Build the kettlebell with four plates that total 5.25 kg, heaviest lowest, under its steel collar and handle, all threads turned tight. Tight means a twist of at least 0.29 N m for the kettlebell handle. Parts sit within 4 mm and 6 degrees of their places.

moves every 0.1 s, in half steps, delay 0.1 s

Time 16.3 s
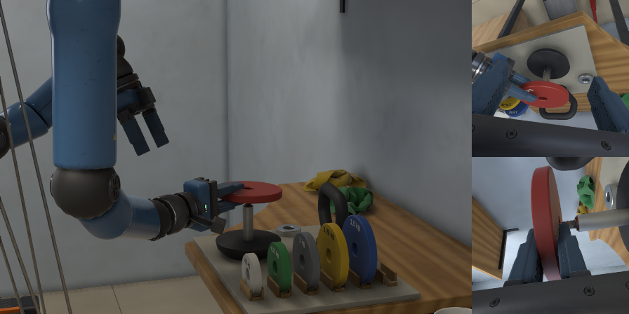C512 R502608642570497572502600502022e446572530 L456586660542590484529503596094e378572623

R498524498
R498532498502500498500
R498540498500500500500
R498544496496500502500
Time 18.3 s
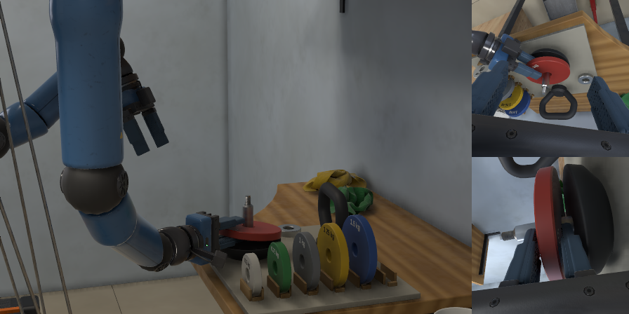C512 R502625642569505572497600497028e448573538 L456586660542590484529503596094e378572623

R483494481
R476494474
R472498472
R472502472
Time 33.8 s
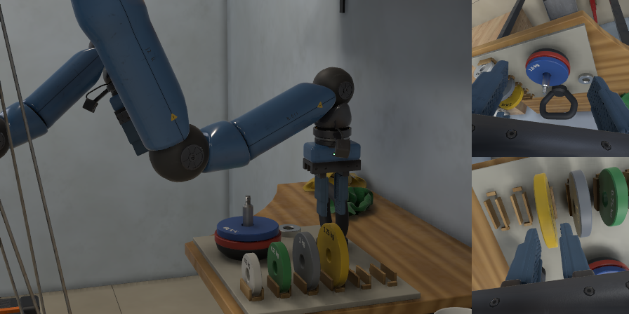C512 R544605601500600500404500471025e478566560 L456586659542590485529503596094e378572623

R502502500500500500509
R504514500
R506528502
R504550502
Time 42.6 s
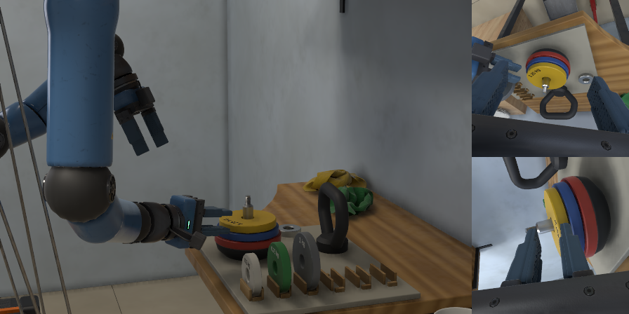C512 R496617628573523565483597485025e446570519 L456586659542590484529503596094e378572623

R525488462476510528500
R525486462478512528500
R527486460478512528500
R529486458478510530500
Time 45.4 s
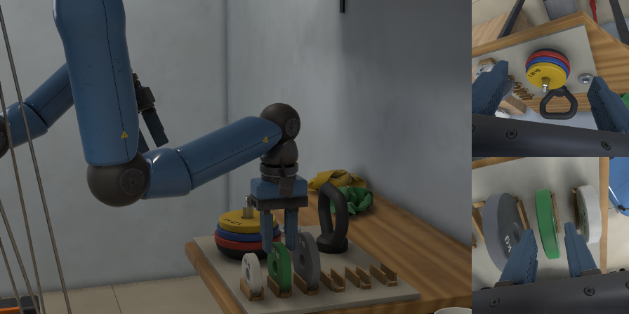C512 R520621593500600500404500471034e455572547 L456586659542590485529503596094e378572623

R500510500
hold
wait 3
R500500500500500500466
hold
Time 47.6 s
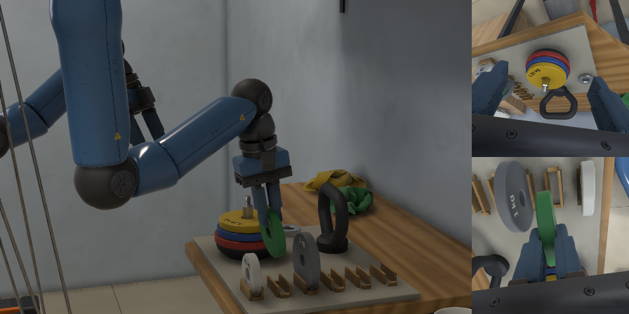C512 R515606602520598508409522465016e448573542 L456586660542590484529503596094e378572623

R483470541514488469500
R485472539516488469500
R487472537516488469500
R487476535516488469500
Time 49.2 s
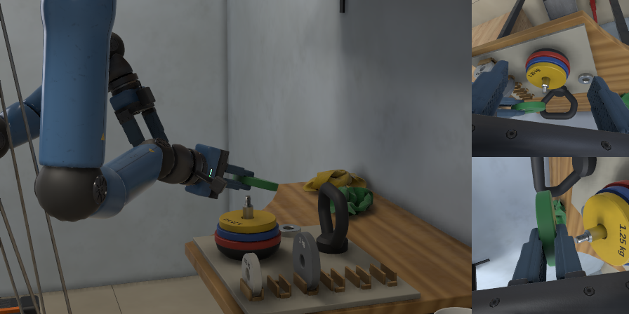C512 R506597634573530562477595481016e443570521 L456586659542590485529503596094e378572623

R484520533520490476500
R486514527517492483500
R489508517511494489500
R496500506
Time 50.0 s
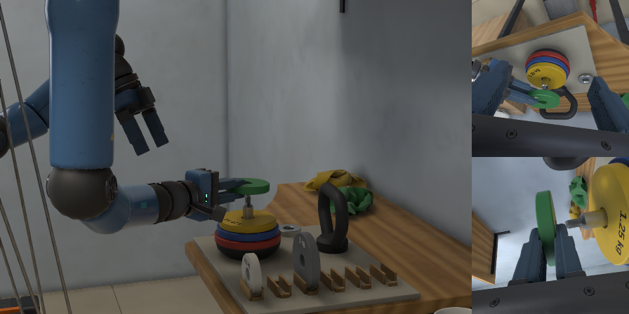C512 R502603642570506572496600496016e445571527 L456586660542590484529503596094e378572623

R494518502500500500500
R496526502498500502500
R498528500496500504500
R498526498496500504500
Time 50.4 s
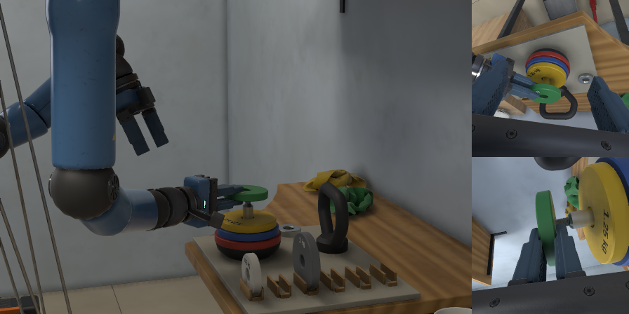C512 R501609643570509571494600494016e446572529 L456586660542590484529503596094e378572623

R498520498496500502500
R496516498496500502500
R494514498
hold
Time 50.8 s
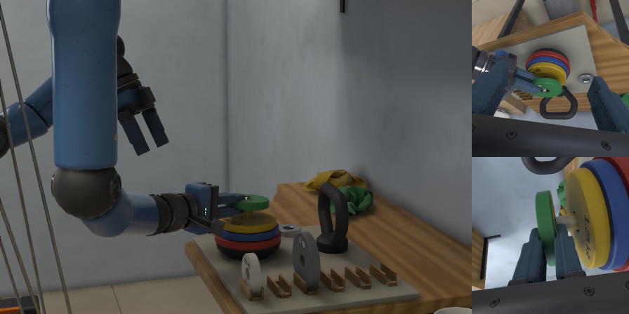C512 R502612643570510570493599492016e446572530 L456586659542590485529503596094e378572623

R492510497
hold
hold
R494504496498496504500
R496498494500496502500
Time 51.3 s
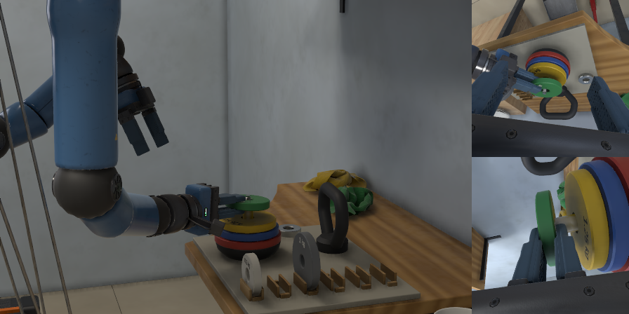C512 R502612643571510570493599492016e446572531 L456586659542590485529503596094e378572623

R498492494
R500488496502500498500
R500488496504500498500
R498490498504500498500
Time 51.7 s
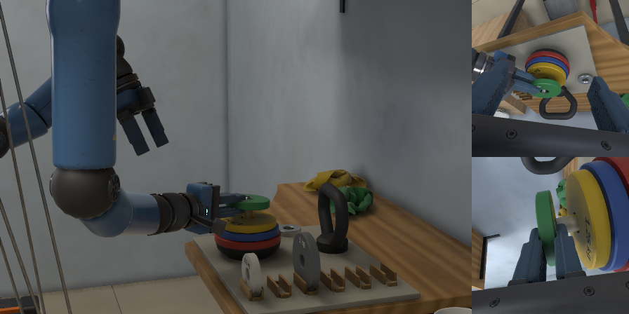C512 R502611642569511571493599492016e446572529 L456586660542590484529503596094e378572623

hold
R500494500504500496500
hold
hold
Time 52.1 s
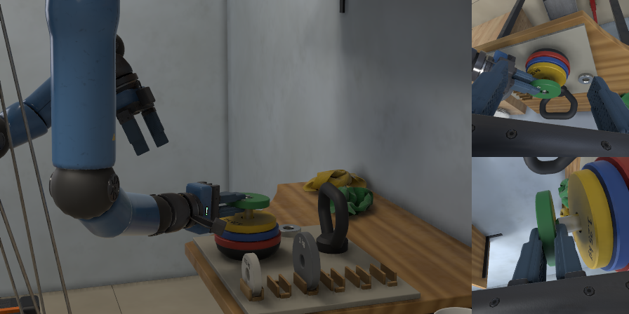C512 R502611642570509571494600493016e446572529 L456586660542590485529503596094e378572623

R498496498
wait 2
R500500500
R500506500
R500510500500500500500
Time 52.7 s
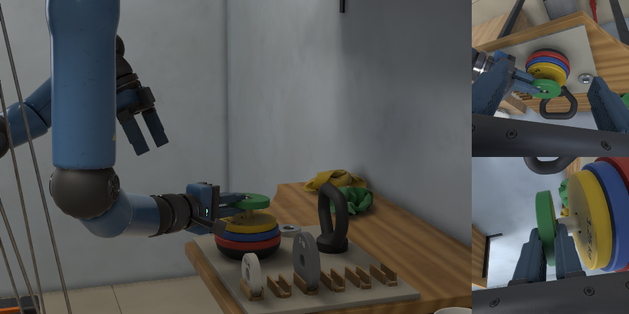C512 R502612642570509571493600493016e446572530 L456586660542590484529503596094e378572623

R500510500498500502500
R498506500498500502500
R498500498
hold
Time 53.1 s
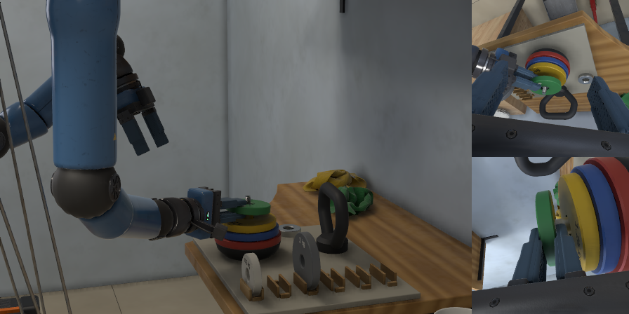C512 R502614642569513571491599491016e446572530 L456586660542590484529503596094e378572623

R498496498
hold
hold
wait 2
R498492498
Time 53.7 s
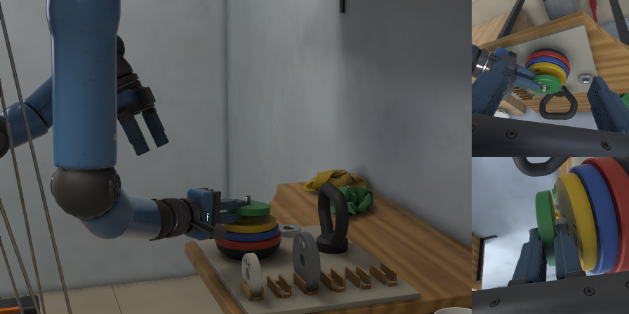C512 R502615642569512571491599491016e446572530 L456586660542590484529503596094e378572623

hold
hold
hold
R498496498500500500510
R498496498500500500505
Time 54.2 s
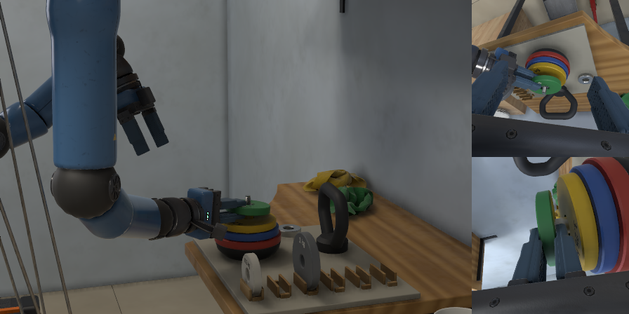C512 R502614642569513571491599491016e446572530 L456586660542590484529503596094e378572623

hold
hold
hold
hold
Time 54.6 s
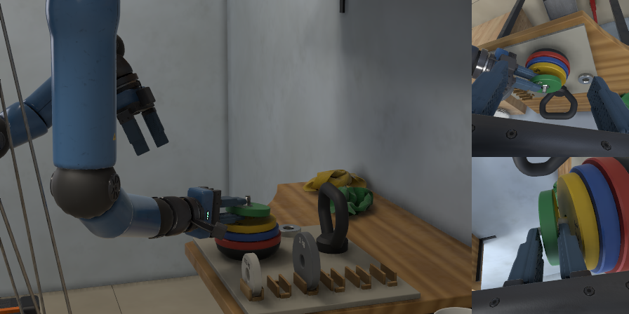C512 R502614642569513571491599490022e446572530 L456586660542590484529503596094e378572623

hold
hold
R494496494 L512500501500498500476
R491498491 L527502506500496500500
R487498487 L543504511502492500500
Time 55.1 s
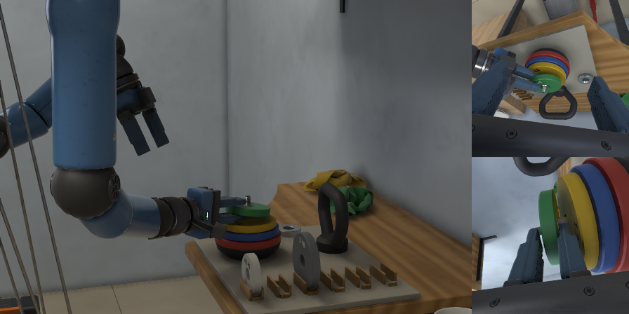C512 R502614642569513571491599491022e446572530 L457586660542590485528503596094e379572623

R483500481 L555504512502490500500
R478502478 L567504515502488500500
R476502476500500500500 L576506519502486500500
R476498474498502502500 L580508520502486502500
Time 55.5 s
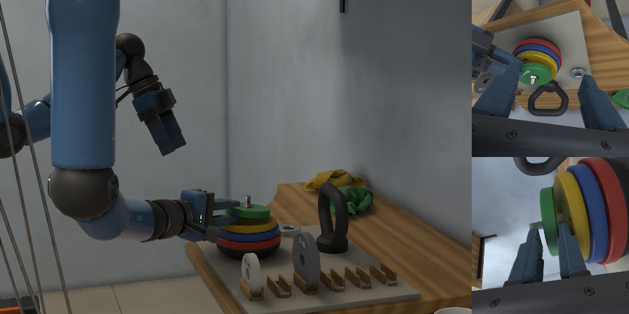C512 R498615638569513571491599491022e446571525 L471588663542590489520502598070e389570629

R480494473496502504500 L582508520502486502500
R495484480491506509500 L582506520502484500500
R511472487485510515500 L582508522502484500500
R522464492482512521500 L584508522502484500500
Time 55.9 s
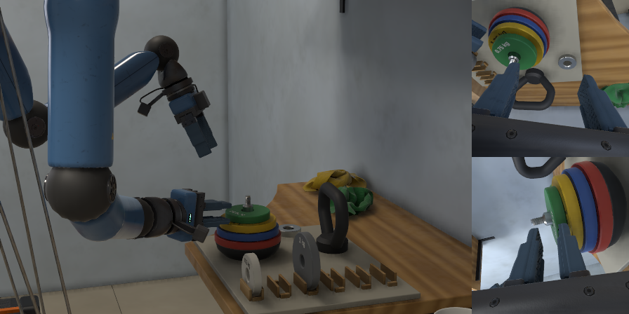C512 R495613633571518568487598487021e446570520 L487589667542591494510502600070e399566633

R528462496480514524500 L582508522502484500500
R530464502480514526500 L580506520502486500500
R532468504480514526500 L576506521502486500500
R534470505478514528500 L572506519500486500500
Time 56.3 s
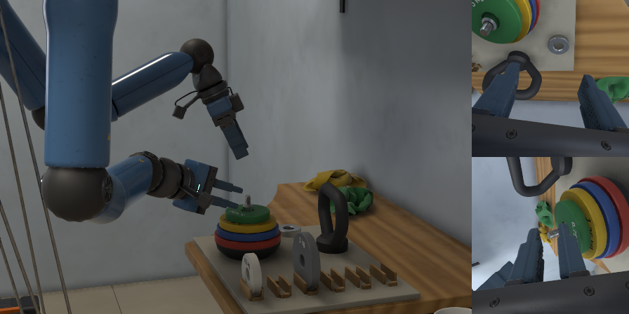C512 R501605632572540557468592476021e445570521 L505591672542591500498500600070e412560637

R537472507480514528500 L561506516500488500500
R539472511482514527500 L547504513502492500500
R539474511482514529500 L531502510502494500500
R541472511482514529500 L514500505
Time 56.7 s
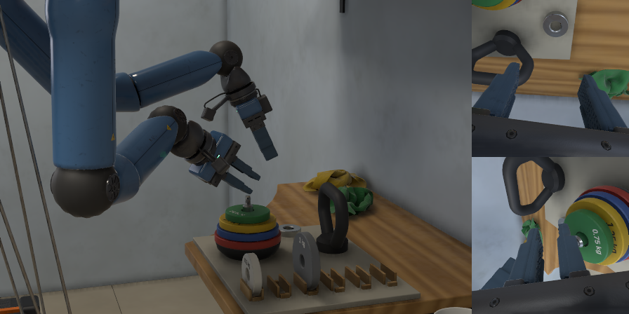C512 R509598634566562541447578467021e446572534 L519593676541591504490500599070e423552640

R543474513484514529500
R543476515484514529500 L500498500
R545476517484516531500
R549474518486516531500
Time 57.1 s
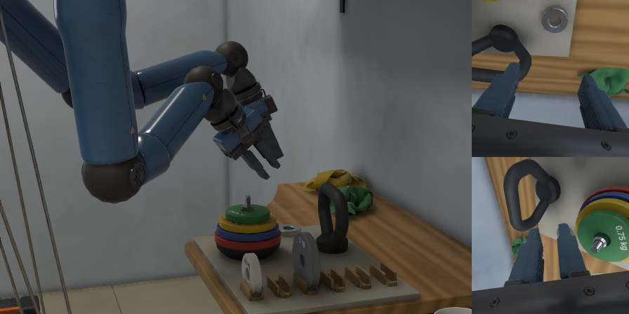C512 R519593637553581526428559465021e454572554 L521593676541591505488500599070e425550641

R549474518488514531500
R552472520488514531500
R554470522488514531500
R556468524490514531500
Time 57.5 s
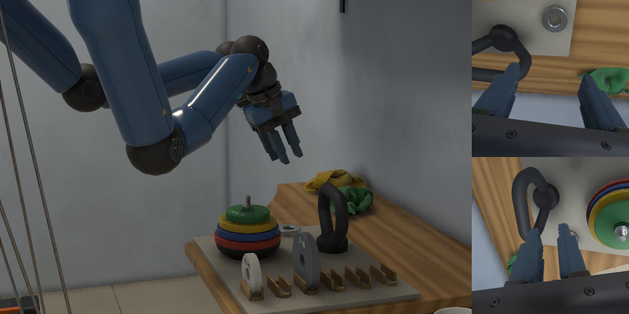C512 R531586642531594511411533470021e474561578 L521593676541591505488500599070e425550641

R558468526490514531500
R560466528492514531500
R558464526494512529500 L500500500
R543472517495510520500
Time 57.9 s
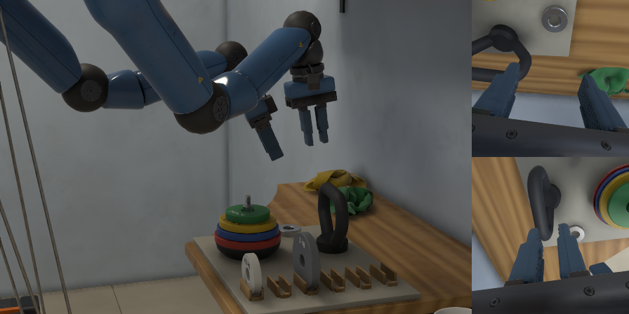C512 R543580648511599502403511477021e488549589 L521593676541591505488500599070e425550641

R527482510499506512500
R510490505500502506500
hold
hold
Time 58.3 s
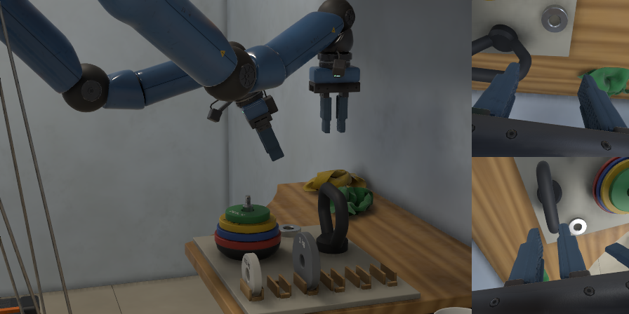C512 R550575651499600500402499482021e498538594 L521593676541591505488500599070e425550641

R500500500
L500500500
R500508500e500508500 L500508500e502508500
R500522500e500524500 L500522500e502522500
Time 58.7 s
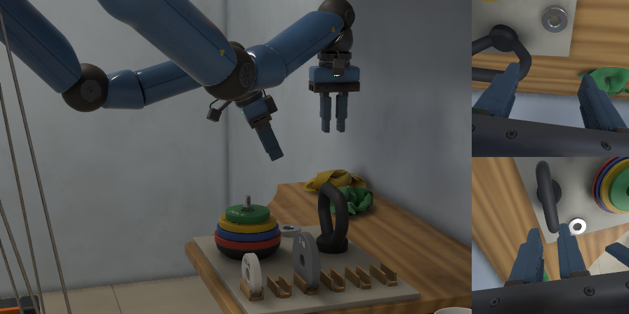C512 R550575651500600500402500482021e497538594 L521593676541591505488500599070e425550641

R500536500e500536500 L500536500e500536500
R500548500e498542498 L500546500e500540500
R500550500e498542498 L500550500e500540500
R500542500e500540500 L500544500e500540500
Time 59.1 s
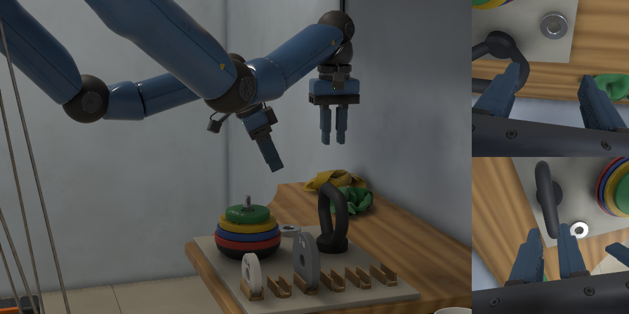C512 R550583651500600500402500482021e497545594 L521601676541591505488500599070e425557641

R500538500e500540500 L498540498e500540500
R498536498e500540500 L498534498e500538500
R498534498e500538500 L500534500e502538500
R500536500e500538500 L500536500e502538500
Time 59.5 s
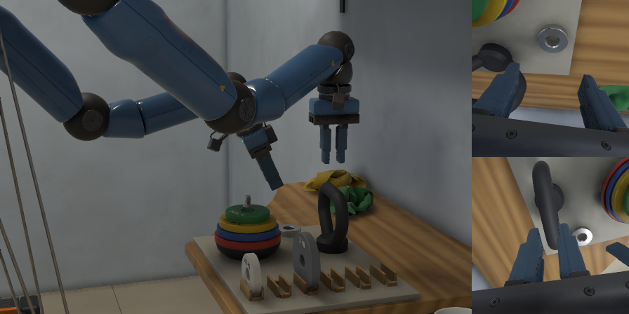C512 R550593651500600500402500482021e497554594 L521610676541591505488500599070e424566641

R500536500e500538502 L500536500e500538500
R500526500e502536502 L500526500e502538500
hold
hold
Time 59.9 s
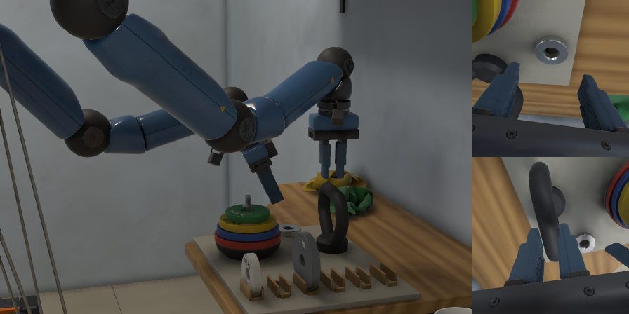C512 R550600651500600500402500482021e497562594 L521618676541591505488500599070e425575641

hold
L498502498
hold
L500504500
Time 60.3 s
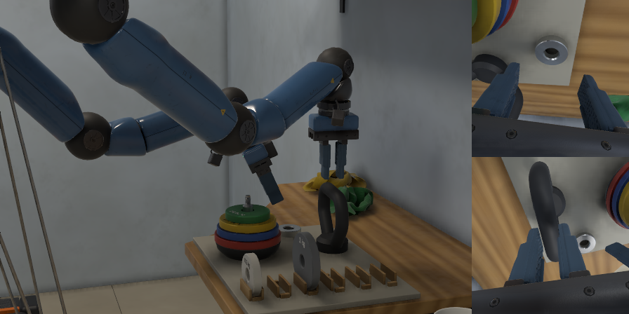C512 R550600651500600500402500482021e497563594 L521618676541591505488500599070e425575641

L508516501
L516532503
L524552504
L528568504
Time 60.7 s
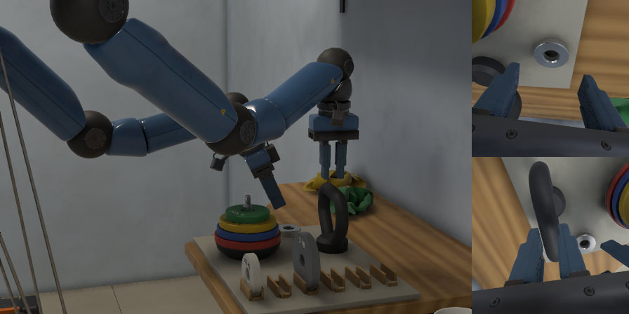C512 R550600651500600500402500482021e497563594 L523622677541591505488500599070e426574641

L528564504
L524550502
L516532501
L506516500
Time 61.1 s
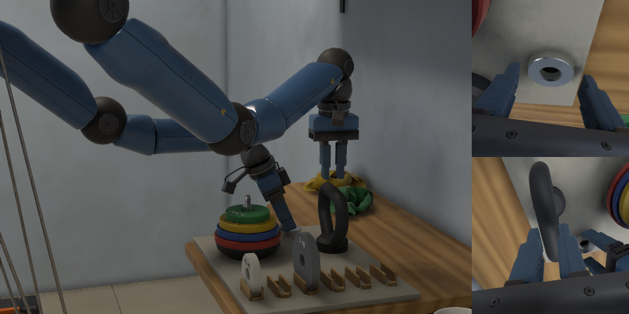C512 R550600651500600500402500482021e497563594 L529635678541591505488500599070e433566643

L500506500
L500500500
hold
hold
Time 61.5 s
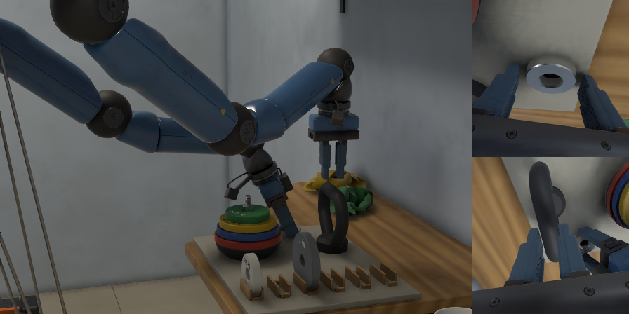C512 R550600651500600500402500482021e497563594 L530638678541591505488500599070e435564644

L500500500500500500460
L500500500500500500460
L500500500500500500460
hold
L498498498500500500460
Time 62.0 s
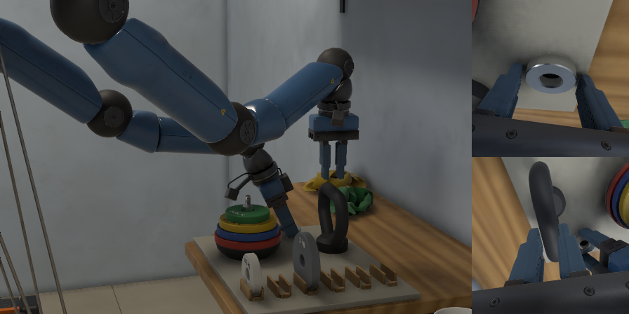C512 R550600651500600500402500482021e497563594 L530638678541591505488500599055e435564644

L498498500500500500490
L500498500500500500490
L500498500500500500490
hold
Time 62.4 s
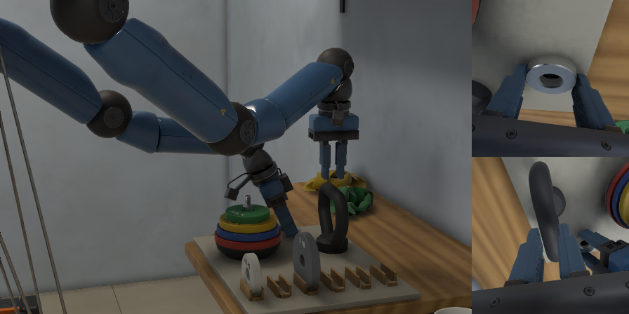C512 R550600651500600500402500482021e497563594 L530638678541591505488500599055e435564644

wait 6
L502498500
hold
hold
hold
L496488498
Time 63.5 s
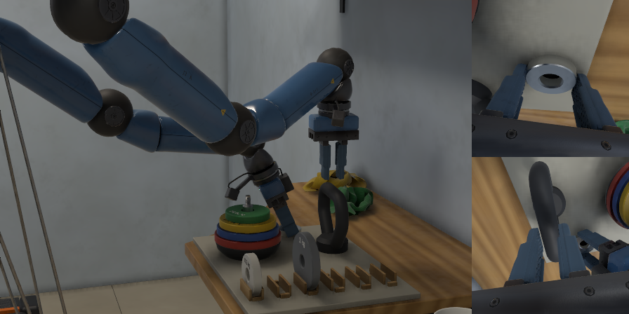C512 R550600651500600500402500482021e497563594 L530638678541591505488500599055e435564644

L494476496
L489458491
L485436481
L476420468
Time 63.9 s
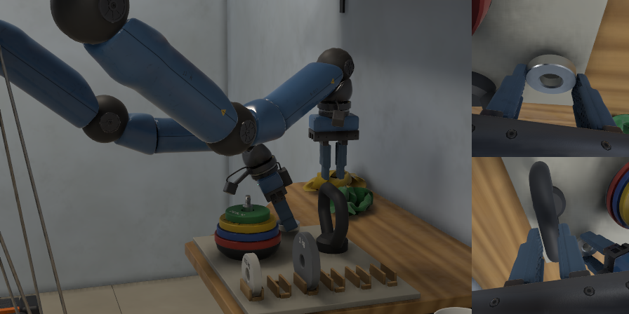C512 R550600651500600500402500482021e497563594 L529633677541591505488500599055e432568643

L469414458
L462414449
L460418443
L455428437
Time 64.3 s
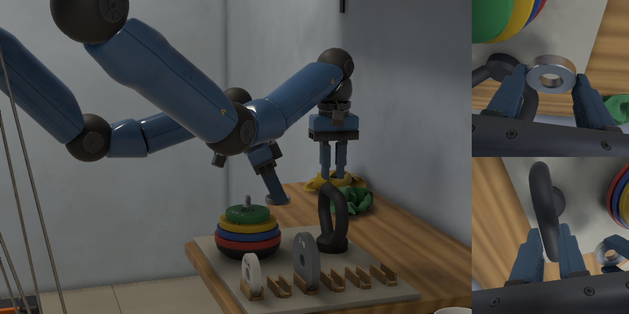C512 R550600651500600500402500482021e497563594 L522615668541591505488500599055e425576637

L451440433
L449462432
L451486433
L466504450
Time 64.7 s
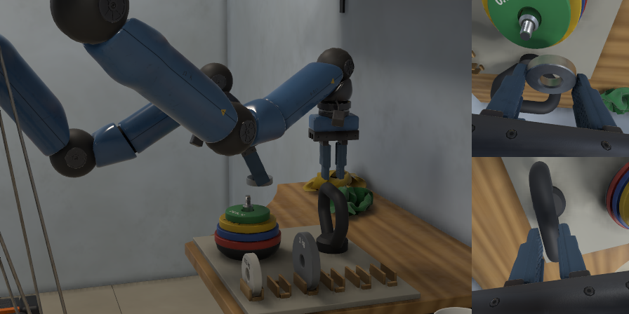C512 R550600651500600500402500482021e497563594 L512602654541591505488500599055e418583630

L480514469
L491510487
L498502496
hold
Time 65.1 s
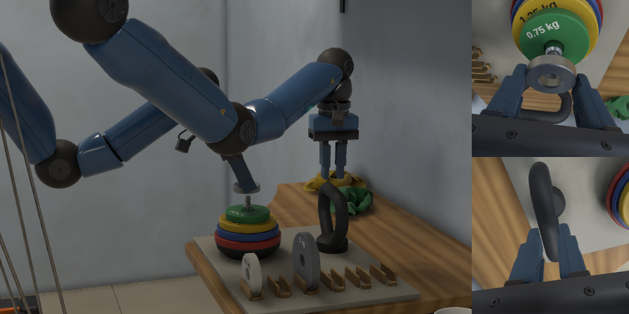C512 R550600651500600500402500482021e497563594 L506604646541591505488500599055e413586626

hold
L500506500
L502516500
L500526500
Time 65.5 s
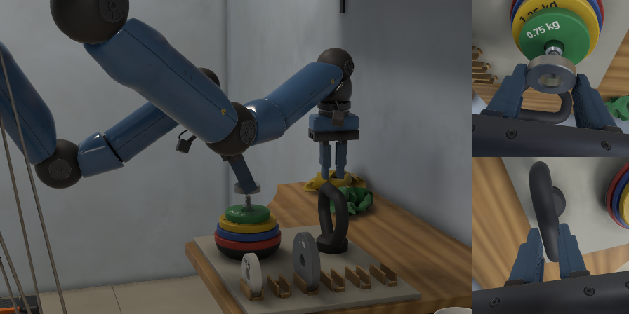C512 R550600651500600500402500482021e497563594 L507604646541591505488500599055e413586626

L500534500
L500534500
L498526500
L498518500
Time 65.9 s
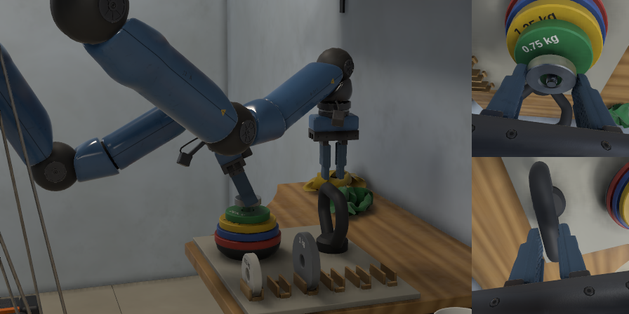C512 R550600651500600500402500482021e497563594 L507612646541591505488500599055e411587626

L500510500
L500502500
hold
hold
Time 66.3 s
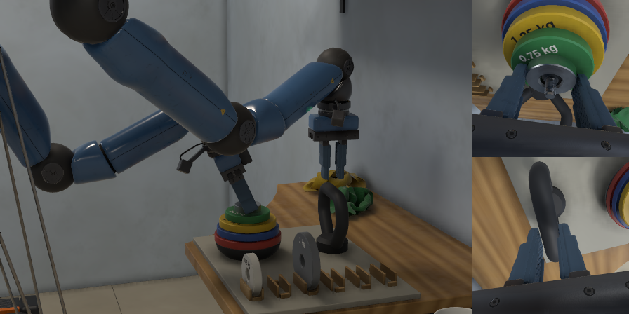C512 R550600651500600500402500482021e497563594 L507614646541591505488500599055e410588626

L500502500500500500511
hold
hold
hold
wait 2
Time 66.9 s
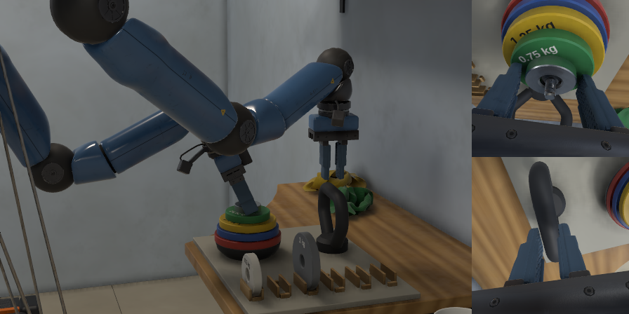C512 R550600651500600500402500482021e497563594 L507615646541591505488500599066e410588626

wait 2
R500500500500500500535 L496488498500500500528
L492476499
L478468504500504500500
R498500500 L461466509500508500500
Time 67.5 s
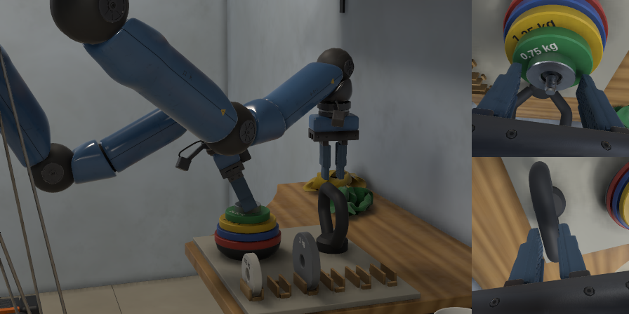C512 R550601651500600500402500482021e497563594 L506612646541591505488500599066e410588626

L435480517498514498500
L415496522498520498500
L406504525498522498500
L402508525498524498500
